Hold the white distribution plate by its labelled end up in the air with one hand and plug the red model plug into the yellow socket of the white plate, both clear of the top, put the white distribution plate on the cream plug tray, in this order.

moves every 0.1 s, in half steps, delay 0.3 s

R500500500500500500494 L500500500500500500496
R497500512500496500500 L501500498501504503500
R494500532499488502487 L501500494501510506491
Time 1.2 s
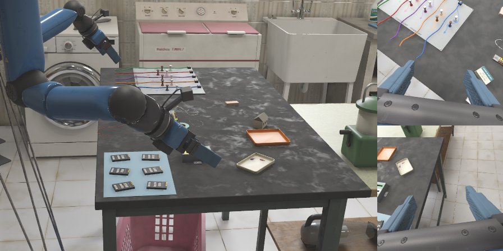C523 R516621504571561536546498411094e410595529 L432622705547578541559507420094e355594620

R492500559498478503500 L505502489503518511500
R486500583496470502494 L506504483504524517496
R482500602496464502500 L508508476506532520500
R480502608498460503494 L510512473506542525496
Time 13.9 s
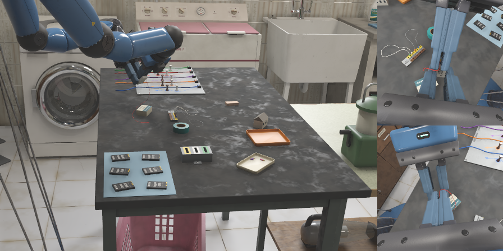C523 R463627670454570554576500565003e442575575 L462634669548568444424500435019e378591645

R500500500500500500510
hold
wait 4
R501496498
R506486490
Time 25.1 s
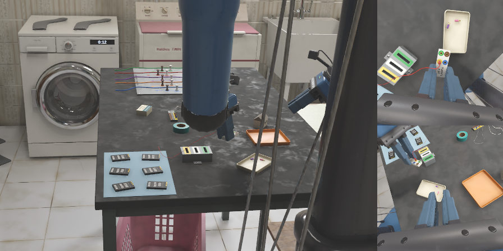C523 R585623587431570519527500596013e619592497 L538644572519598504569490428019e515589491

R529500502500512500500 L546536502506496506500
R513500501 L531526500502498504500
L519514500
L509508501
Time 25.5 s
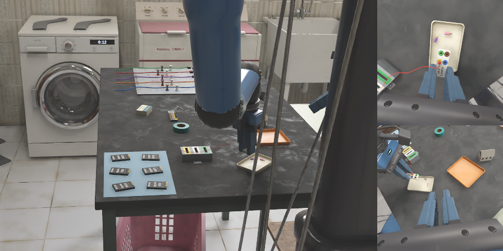C523 R596622587435569530542500591013e620593492 L551654573509599508572499431019e522587493

hold
hold
hold
hold
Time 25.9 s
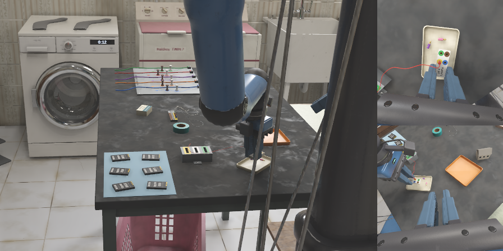C523 R597622587435570530543500591013e620593492 L554656573508599508572500431019e523587494

hold
hold
L498500499
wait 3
L498510496502500501500
L496522495
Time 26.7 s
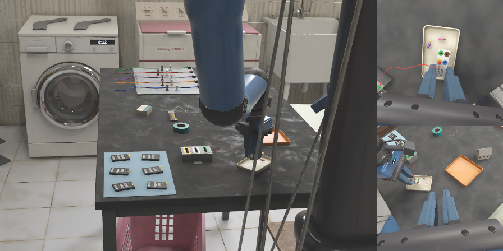C523 R597622587435570530542500591013e620593492 L554657573508599508572500431019e523587494

L497526498
L497522501
L498518499
L500514500
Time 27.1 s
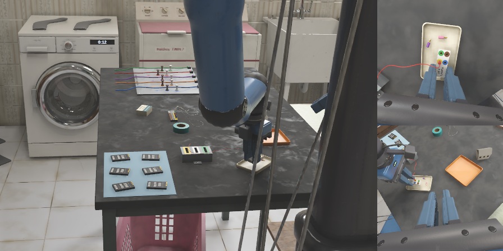C523 R597622587435570530542500591013e620593492 L553660572508599509572500431019e523587493

L500508500
hold
hold
L501500498500500500510
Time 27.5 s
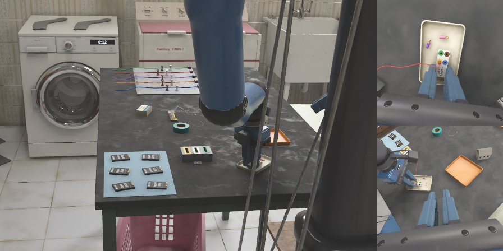C523 R597622587435570530542500591013e620593492 L553664573508599509572500431019e523587494

L501500498500500500504
L500498500
L500490500
L500480500
L498466499
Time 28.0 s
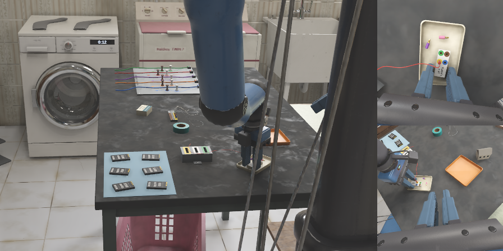C523 R597622587435570530542500591013e620593492 L553664572508599509572500431029e523587494

L499452497500500500537
L499434494
L496420488
L489420472
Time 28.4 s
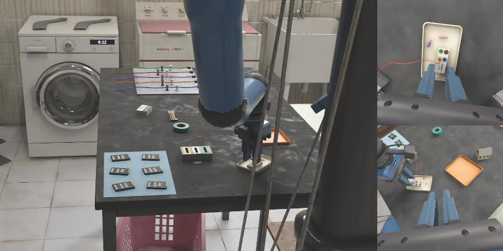C523 R597622587435569530542500591013e620593492 L553656572508599509572500431023e522587492

L485428460
L485442460
L486454465
L490468475
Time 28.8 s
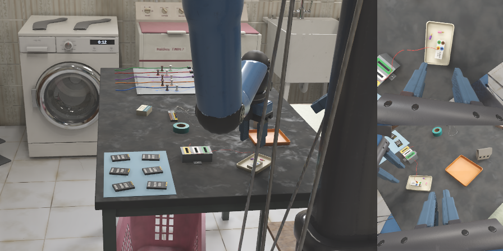C523 R597622587435569530542500591013e620593492 L551639567508599509572501431060e520590486

L493482484
L497492493
hold
hold
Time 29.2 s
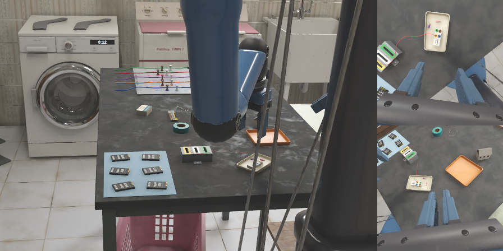C523 R597622587435569530542500591013e620593492 L549632561508599509572501431060e519591482

L501500498
hold
hold
hold
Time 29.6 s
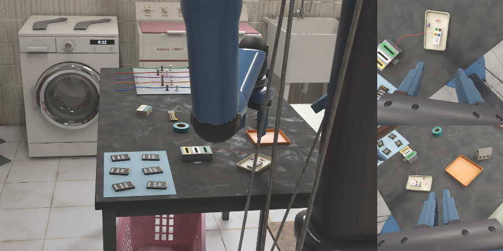C523 R597622587435570530542500591013e620593492 L549631561508599509572500431060e519591482

hold
hold
hold
hold
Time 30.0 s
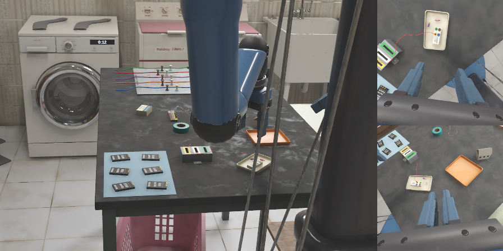C523 R597622587435570530542500591013e620593492 L549631561508599509572500431060e519591482

done
